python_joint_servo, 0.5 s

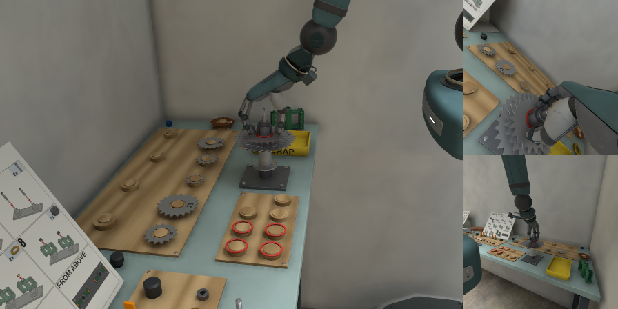R joints 2 21 139 -17 -1, 491 1 126, 1 -1 -100, 100 -2 1, 46, tips 15 16 124, 24 76 125, 7 77 125. Torso joints 630. Base. Camera 329 951 533, 22 -87 -44, -97 -22 -5
arm.servo_j([0.033, 0.360, 2.421, -0.296, -0.013])
arm.gripper.move(0.046)
arm.move_thumb(0.015, 0.016, 0.124)
arm.move_index(0.024, 0.076, 0.125)
arm.move_middle(0.007, 0.077, 0.125)
torso.move(0.630)
base.move(0.000, 0.000, 0.000)

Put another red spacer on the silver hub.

arm.servo_j([0.032, 0.313, 2.423, -0.253, -0.013])
arm.gripper.move(0.052)
arm.move_thumb(0.014, 0.013, 0.124)
arm.move_index(0.024, 0.079, 0.125)
arm.move_middle(0.007, 0.080, 0.125)
